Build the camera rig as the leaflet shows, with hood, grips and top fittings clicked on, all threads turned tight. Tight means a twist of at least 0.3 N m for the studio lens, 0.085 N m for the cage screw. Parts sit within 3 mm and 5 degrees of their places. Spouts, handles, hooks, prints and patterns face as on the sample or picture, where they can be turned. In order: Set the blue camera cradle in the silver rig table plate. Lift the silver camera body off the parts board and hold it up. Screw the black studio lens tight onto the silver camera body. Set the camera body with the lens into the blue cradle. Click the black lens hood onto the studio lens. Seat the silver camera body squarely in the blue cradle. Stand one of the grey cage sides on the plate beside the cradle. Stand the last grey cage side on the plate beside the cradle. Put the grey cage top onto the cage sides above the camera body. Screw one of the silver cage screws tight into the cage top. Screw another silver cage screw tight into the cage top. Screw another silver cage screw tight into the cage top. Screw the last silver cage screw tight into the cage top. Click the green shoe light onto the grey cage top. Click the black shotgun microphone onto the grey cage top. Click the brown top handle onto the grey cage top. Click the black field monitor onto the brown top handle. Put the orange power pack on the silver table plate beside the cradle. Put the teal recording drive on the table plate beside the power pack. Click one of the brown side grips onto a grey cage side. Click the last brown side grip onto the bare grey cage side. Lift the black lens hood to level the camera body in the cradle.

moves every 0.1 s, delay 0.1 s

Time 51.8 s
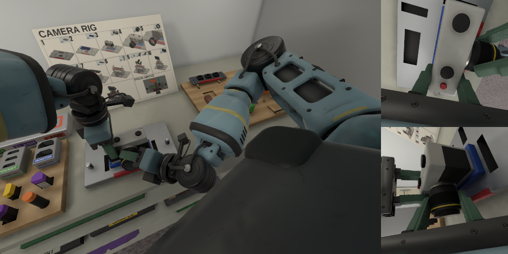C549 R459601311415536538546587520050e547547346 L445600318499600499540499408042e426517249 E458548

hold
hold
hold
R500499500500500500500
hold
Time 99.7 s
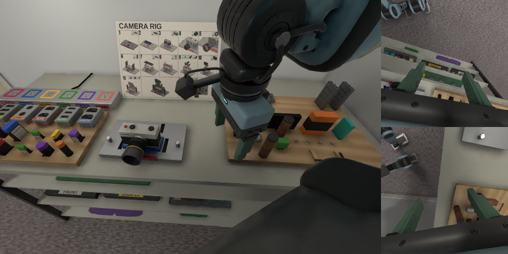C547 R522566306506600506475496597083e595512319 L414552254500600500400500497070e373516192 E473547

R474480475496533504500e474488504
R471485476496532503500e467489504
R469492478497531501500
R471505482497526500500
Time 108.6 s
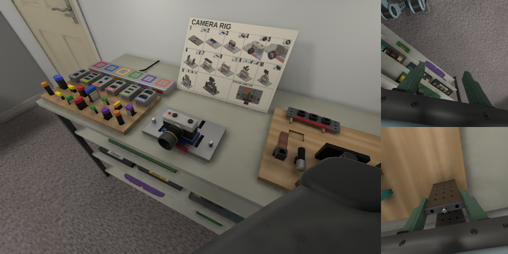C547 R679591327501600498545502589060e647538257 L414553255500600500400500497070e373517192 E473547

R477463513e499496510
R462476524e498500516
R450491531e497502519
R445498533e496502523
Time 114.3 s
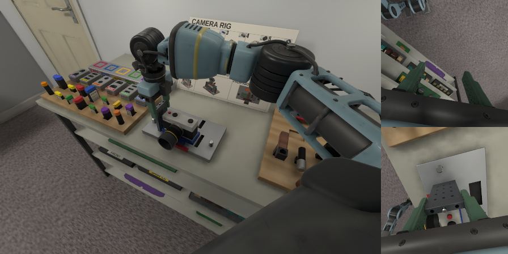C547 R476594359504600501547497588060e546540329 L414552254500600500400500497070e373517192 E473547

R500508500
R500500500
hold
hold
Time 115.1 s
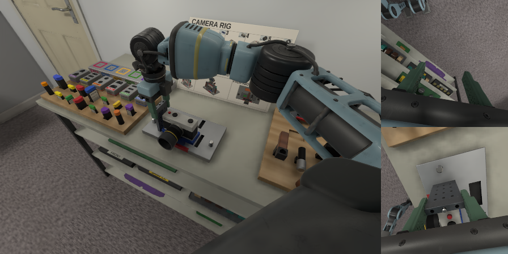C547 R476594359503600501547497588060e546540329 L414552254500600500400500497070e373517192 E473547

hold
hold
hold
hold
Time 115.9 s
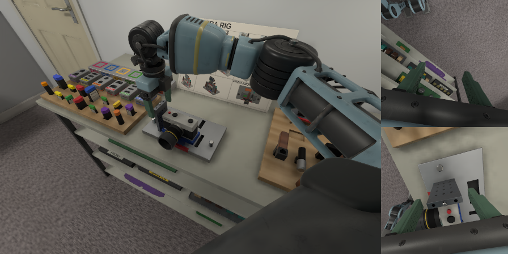C547 R477588358503600501547497588085e547538329 L414552254500600500400500497070e373517192 E473547

R526465494
R547483490
R561497487
R563500486500500500497
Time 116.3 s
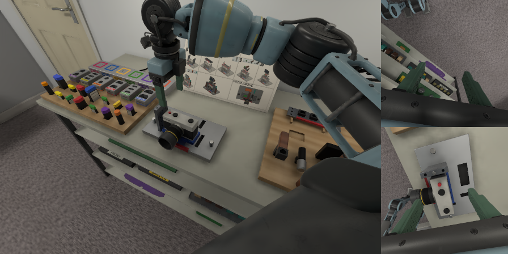C547 R491576355503600502547497588085e558532330 L414552254500600500400500497070e373517192 E473547

R563501485
R563501485
R563501486499499500500e561501483
R564501486
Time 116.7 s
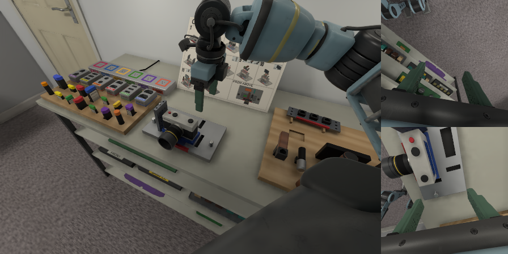C547 R517576349503600502547497588082e586534328 L414552254500600500400500497070e373517192 E473547

R564501486
R564502486
R562502487
R562501488
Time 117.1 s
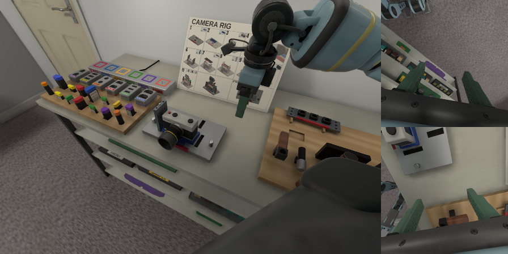C547 R541577344502600501546498589082e611536317 L414552254500600500400500497070e373517192 E473547

R563501488
R563501488
R563502488
R563501488
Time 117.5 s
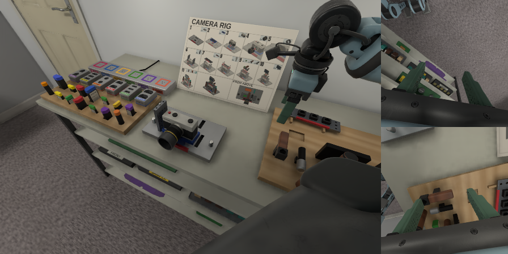C547 R571577338502600500546499589082e631539299 L414552254500600500400500497070e373517192 E473547

R562501488
R562502489e522508453
R563502490e517510455
R563502490500499500500e513505456
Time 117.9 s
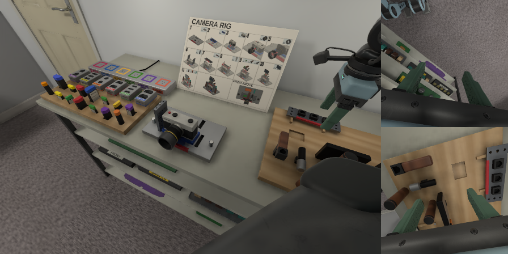C547 R598578333501600499546500589082e643542277 L414552254500600500400500497070e373517192 E473547

R562502489e510492457
R562501489e507480459
R562501490
R562501491500500499500
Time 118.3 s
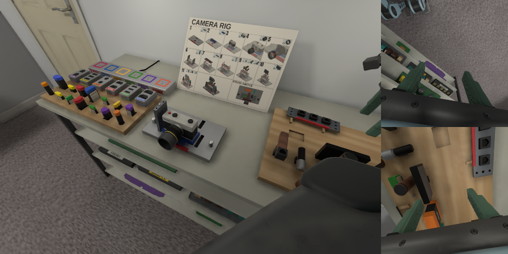C547 R625579329500600499546501589082e647539259 L414553254500600500400500497070e373517192 E473547

R563502491
R563502491e501501487
R563502491e500501492
R563503492e500500499
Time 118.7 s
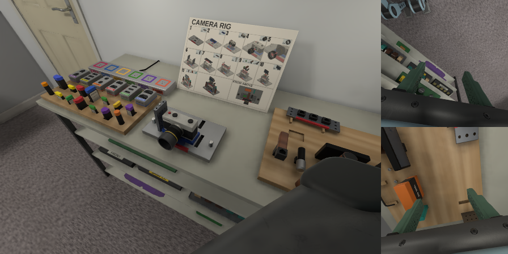C547 R652580325500600499546501589082e648538250 L414553255500600500400500497070e373517192 E473547

R560503492e500500505
R557503493500499500500e500498511
R549504494e499498512
R542503496e499499515
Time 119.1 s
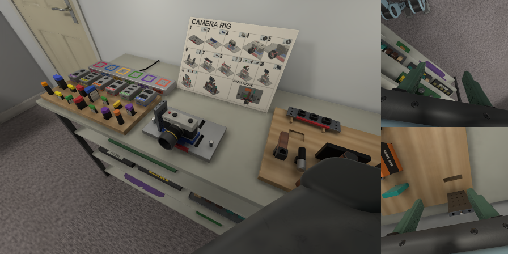C547 R678581321499600498545502589082e648537251 L414552254500600500400500497070e373517192 E473547

R532502497e499500514
R522502498
R512502500
R505501501
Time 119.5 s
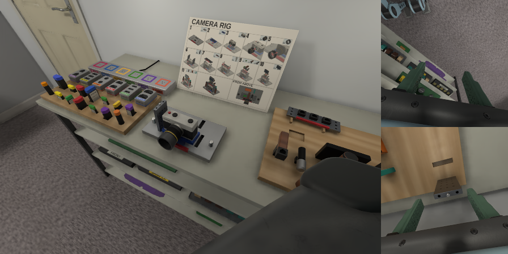C547 R690582320500600498545502589082e648537257 L414552254500600500400500497070e373517192 E473547

hold
hold
hold
hold
R500509500
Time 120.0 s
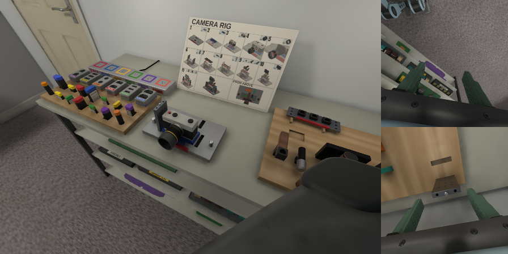C547 R691582320500600498545502589082e647537258 L414552254500600500400500497070e373517192 E473547

R500519501499500500500
R500524502
R500524502
R500519501
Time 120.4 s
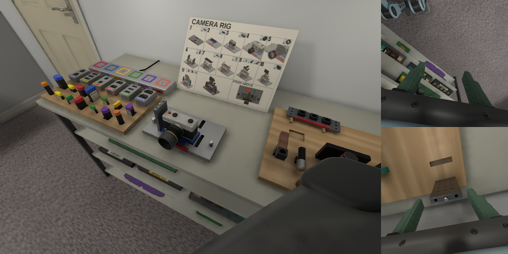C547 R691588320500600497545503589082e648538258 L414552254500600500400500497070e373517192 E473547

R500514500
R500507500
hold
hold
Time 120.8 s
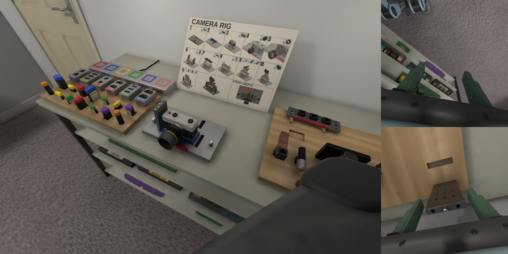C547 R691595320500600497545503589082e648539258 L414552254500600500400500497070e373517192 E473547

R500500500500500499460
R500500500500500499460
R500500500499500500460
R500500500500500500460
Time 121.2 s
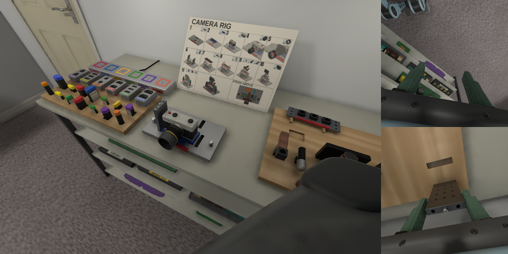C547 R691595320501600497545502589064e648539257 L414552254500600500400500497070e373517192 E473547

R500500500500500500490
R500500500500500500490
R500500500500500500490
hold
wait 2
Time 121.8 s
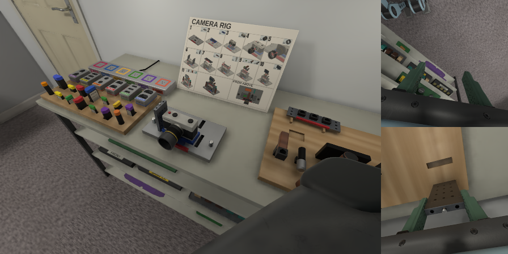C547 R691595320501600497545502589060e648539258 L414552254500600500400500497070e373517192 E473547

hold
R500488500e500500500
R500475500e500497502
R499461500e499491503
R495451500
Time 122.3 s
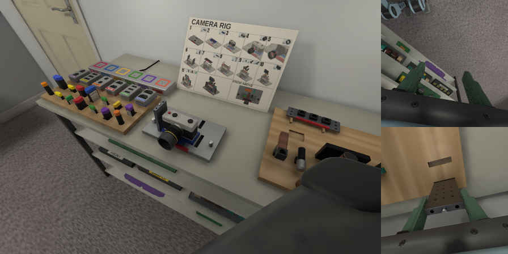C547 R691588321501600497545502589060e647539258 L414552254500600500400500497070e373517192 E473547

R483447501e498476496
R468452502500499500500e497466488
R454466503e496466481
R444482504e496474480
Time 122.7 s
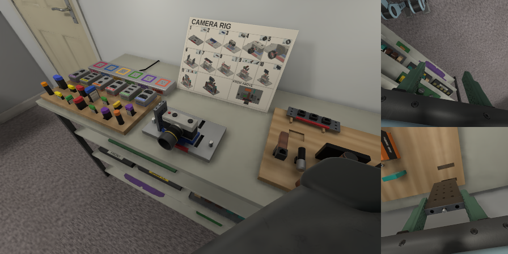C547 R684569321501600497545502589060e647529256 L414552254500600500400500497070e373517192 E473547

R438494505e497484481
R437500504e499494488
R437501504
R438501505
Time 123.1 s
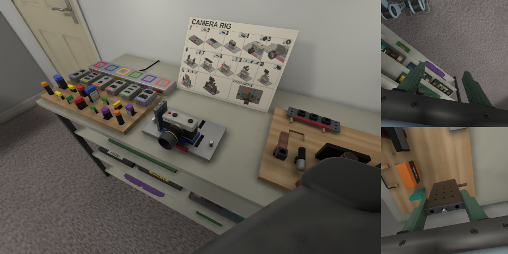C547 R659565323502600497544502590060e646521249 L414552254500600500400500497070e373517192 E473547

R437502505501501500500
R437503506e500501510
R438504506e501505517
R437504506e500506524
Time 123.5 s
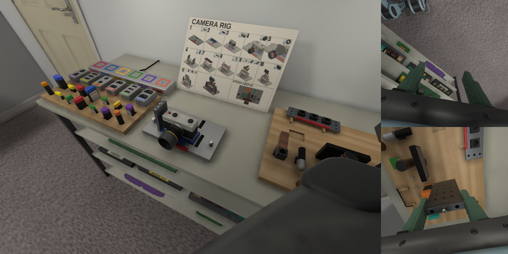C547 R629565325502600498545500589060e645520250 L414552254500600500400500497070e373517192 E473547

R438504506e499507530
R438504507e497510537
R438503507e495515543
R439504507e491523551
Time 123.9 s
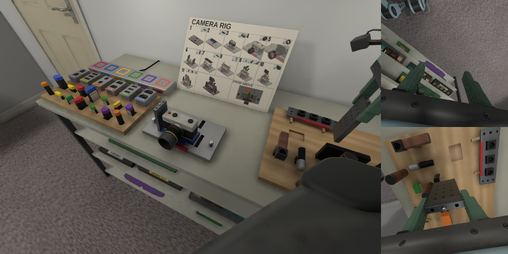C547 R603567327503600499545500589060e645523263 L414552254500600500400500497070e373517192 E473547

R440504508e486531557
R439505508500501501500e477539563
R439506508
R440506508e458541562
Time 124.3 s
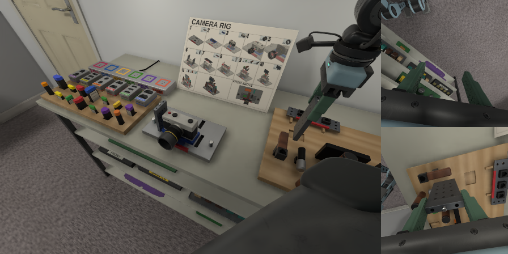C547 R576569331503600499545500589060e638536287 L414552254500600500400500497070e373517192 E473547

R439505509e455525554
R438505509e453511547
R438506509e453501540
R438506509500500501500e455491533
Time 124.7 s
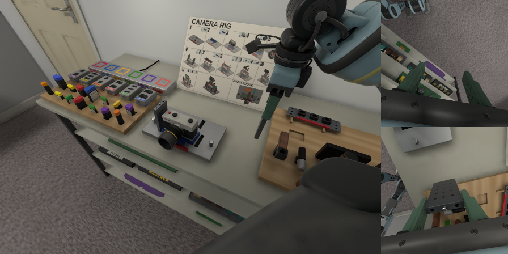C547 R550571334503600500545499589060e618548311 L414552254500600500400500497070e373517192 E473547

R438506509e456483528
R440507510e454479524
R444508510e456478519
R450511509e458488515
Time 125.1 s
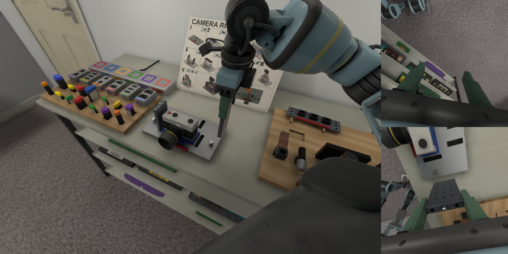C547 R524574338504600500545498589060e598542324 L414552254500600500400500497070e373517192 E473547

R463519506e469502510
R477526504e483509505
R490525502
R497520501
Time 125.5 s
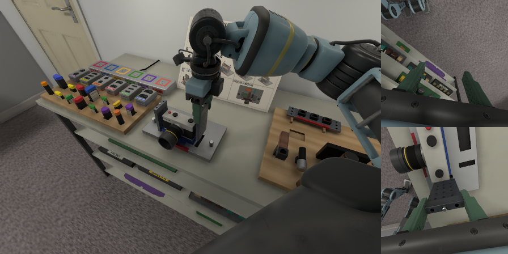C547 R511581340503600501545498589060e585540329 L414552254500600500400500497070e373517192 E473547

R500511500500500500500
hold
hold
hold
R501501499
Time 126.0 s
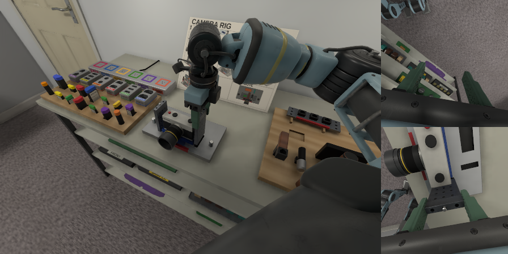C547 R510587341503600501545498589060e584543329 L414552254500600500400500497070e373517192 E473547

R500503499499501500500
R500504499
R500505500
R500505500
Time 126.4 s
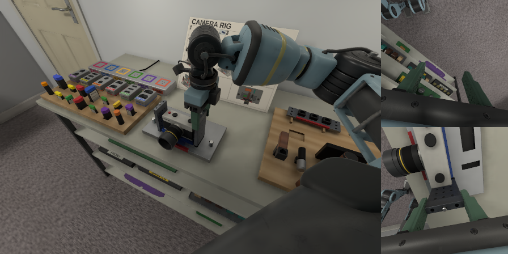C547 R510588340503600500546499589060e584543329 L414552254500600500400500497070e373517192 E473547

R500505500
R500505500
R500505500
R500504500
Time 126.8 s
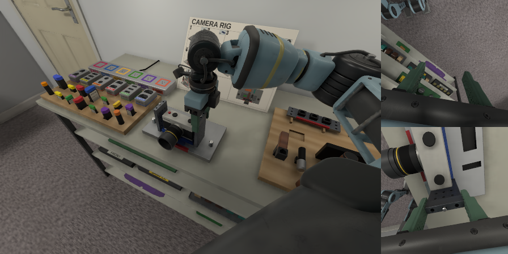C547 R510591340503600500546499589060e584545329 L414552254500600500400500497070e373517192 E473547

R500504500
R500505500
R500505500
R501505500
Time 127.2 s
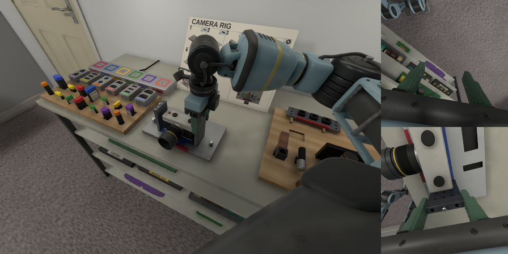C547 R510593340503600500546499589060e585546329 L414552254500600500400500497070e373517192 E473547

R501506500
R500508500500500499500
R500500500500500500500
R500500500500500500500
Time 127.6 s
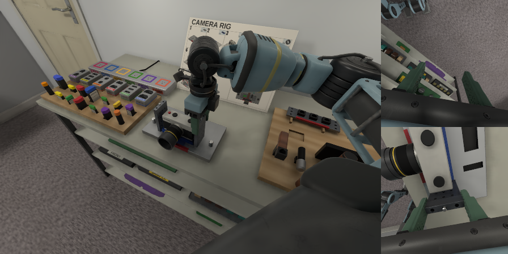C547 R510594341503600500546499589060e584546329 L414552254500600500400500497070e373517193 E473547

hold
hold
hold
hold
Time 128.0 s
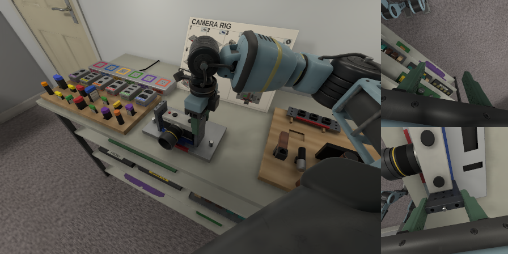C547 R510593341503600500546498589060e585546329 L414552254500600500400500497070e373517192 E473547

R500500500500500499525
hold
hold
hold
R500498500
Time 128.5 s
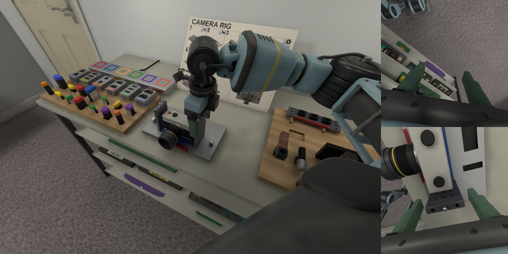C547 R510593340504600500546498589085e584546329 L414552254500600500400500497070e373517192 E473547

R500488500
R501475500
R502461501
R508456504499498500500e503478499
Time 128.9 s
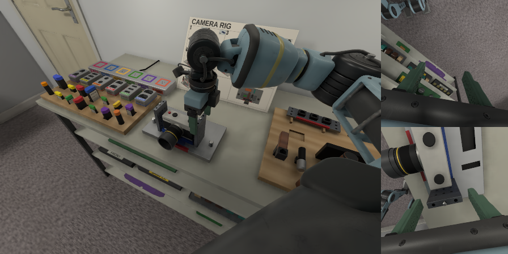C547 R510588341504600500546498589085e584544329 L414552254500600500400500497070e373517192 E473547

R525464514499494501500e518474494
R541478524500491501495e533484489
R547496527500491501500e534498488
R544510525500491500500
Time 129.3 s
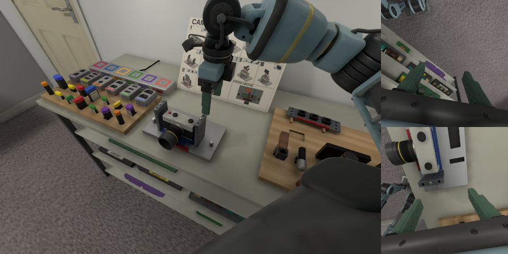C547 R520573346503600500540499592083e592535326 L414552254500600500400500497070e373517193 E473547

R535518520500493500500
R526519515500494500500
R515518509
R507516505
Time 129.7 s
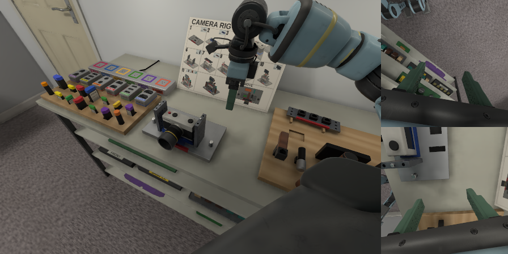C547 R535579355502600499529500596080e602539322 L414552254500600500400500497070e373517192 E473547

R502509502
hold
hold
hold
B502501498
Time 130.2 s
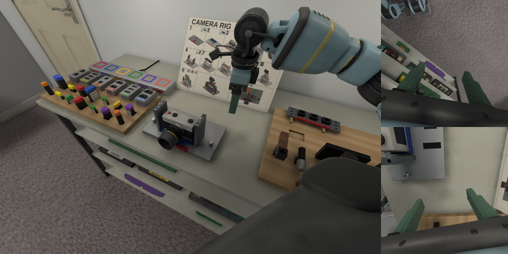C547 R537584356503600499528500596080e604540321 L414552254500600500400500497070e373517192 E473547

R500500500500499500500 B506505491
B513511482
B520516473
B526520464
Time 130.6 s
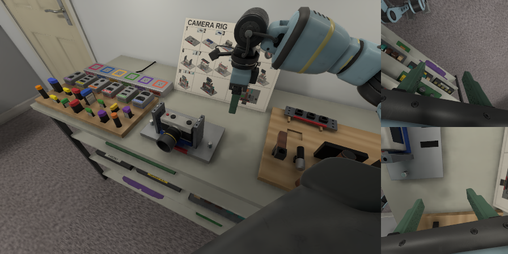C547 R537584357502600499527500596080e603540322 L414552254499600500400499497070e374517191 E473547

B532524457
B537528451
B540530446
B543532441
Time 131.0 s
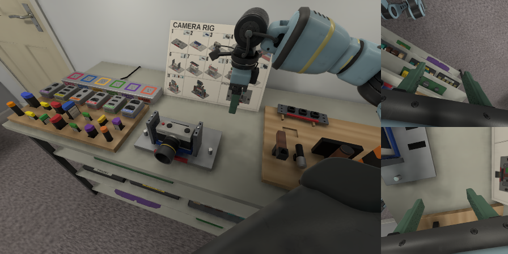C547 R537584356502600499527500596080e603540322 L414552254500600500400500497070e372517193 E473547

B545533439
B547534437
B547534437
B545533440
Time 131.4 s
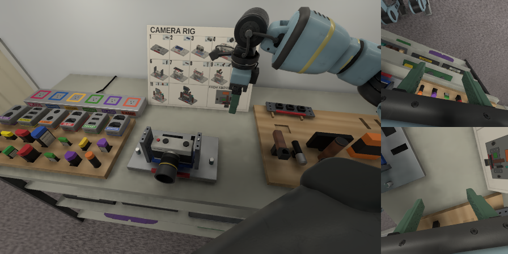C547 R537584356503600499527500596080e604540322 L414552254500600500400500497070e376517188 E473547

B543532442
B539530447
B535526452
B530523459
